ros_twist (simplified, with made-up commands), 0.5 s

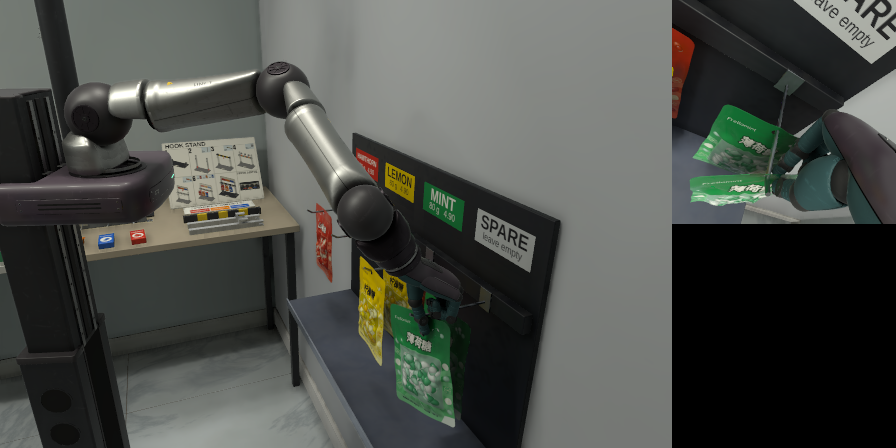R 634 -300 1093, 0 2 -100, 99 11 0, 0, tips 11 39 125, 17 54 126, 6 44 70, -10 41 62, -21 39 57. Camera 438 -947 1522, 7 93 -36, 100 -8 0

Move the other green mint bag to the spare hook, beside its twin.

twist: {linear: {x: -0.002, y: 0.000, z: 0.003}, angular: {x: -0.01, y: 0.00, z: 0.00}}
gripper: {position: 0.004}
thumb: {thumb_x: 0.001, thumb_y: -0.021, thumb_z: 0.001}
index: {index_x: -0.004, index_y: 0.027, index_z: 0.002}
middle: {middle_x: 0.000, middle_y: 0.000, middle_z: 0.006}
ring: {ring_x: 0.000, ring_y: 0.000, ring_z: 0.008}
little: {little_x: 0.000, little_y: 0.000, little_z: 0.006}
